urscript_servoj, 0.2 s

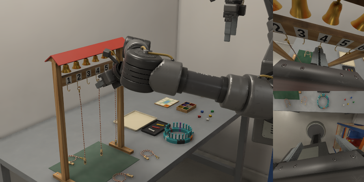R joints 153 26 -87 123 -77 64 -163, 283 -143 538, 0 0 -100, 0 -100 0, 110. L joints 104 25 -97 96 -54 -33 -42, 717 107 353, 79 -22 -57, -26 -97 0, 3. Torso joints 734. Base. Camera 49 1229 835, 39 -85 -36, -91 -42 0
servoj([2.6787, 0.4531, -1.5143, 2.1542, -1.3453, 1.1201, -2.8369]) # right
rq_move(0) # right
servoj([1.8101, 0.4442, -1.6923, 1.6793, -0.9367, -0.5701, -0.7248]) # left
rq_move(248) # left
set_torso([0.734])
set_base([0.000, 0.000, 0.0000])

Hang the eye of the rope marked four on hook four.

servoj([2.6789, 0.4532, -1.5135, 2.1546, -1.3450, 1.1206, -2.8358]) # right
servoj([1.8015, 0.4408, -1.6955, 1.6690, -0.9232, -0.5734, -0.7365]) # left
rq_move(255) # left
set_base([0.000, 0.000, -0.0002])
